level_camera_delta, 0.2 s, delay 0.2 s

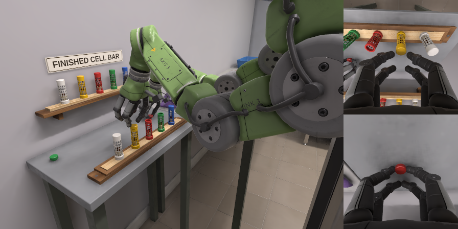R -121 369 915, -29 94 18, -54 0 -84, 20, tips 19 -18 146, 18 18 146, -18 8 143, -18 -6 142. L -140 264 613, -29 94 19, -54 0 -84, 25, tips 18 20 146, 18 -21 147, -18 -18 146, -18 18 146. Base. Camera 1191, 0 38 92, 100 1 0

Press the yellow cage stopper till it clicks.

R500500500500500500486t500503500i500495499m500507503r500493503 L500498500500500500487t500493500i500508500m500506500r500494500 B500500500
